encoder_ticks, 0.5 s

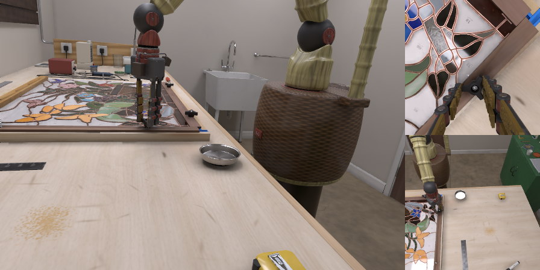R joints -11 27 33 80 0 41 -35, 641 116 968, 0 0 -100, -71 71 0, 40. Torso joints 324. Camera 701 966 1209, -26 -91 -32, -97 24 9
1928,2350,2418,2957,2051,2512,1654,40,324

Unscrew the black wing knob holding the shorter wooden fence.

1924,2353,2416,2953,2049,2515,926,31,324
